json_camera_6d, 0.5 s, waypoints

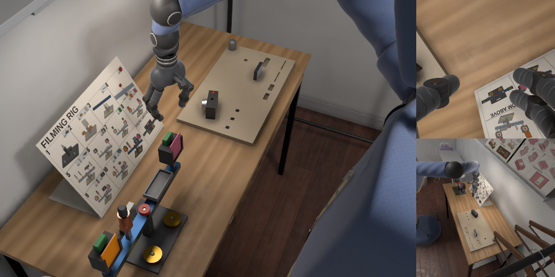R -119 -98 1409, -1 68 73, -83 40 -39, 65, tips 0 -44 177, 15 43 178, -15 43 178. Base. Camera 1156, 0 -68 -73
{"arm": {"position": [-0.119, -0.098, 1.409], "rotation": [0.560, 0.611, -0.559, -0.828, 0.402, -0.390], "gripper": 0.065, "thumb": [0.000, -0.044, 0.177], "index": [0.015, 0.043, 0.178], "middle": [-0.015, 0.043, 0.178]}, "base": [0.000, 0.000, 0.000]}

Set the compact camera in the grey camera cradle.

{"arm": {"position": [-0.047, -0.142, 1.497], "rotation": [0.013, 0.732, -0.681, -1.000, 0.006, -0.012], "gripper": 0.065, "thumb": [0.000, -0.044, 0.177], "index": [0.015, 0.043, 0.178], "middle": [-0.015, 0.043, 0.178]}, "base": [0.000, 0.000, 0.000]}
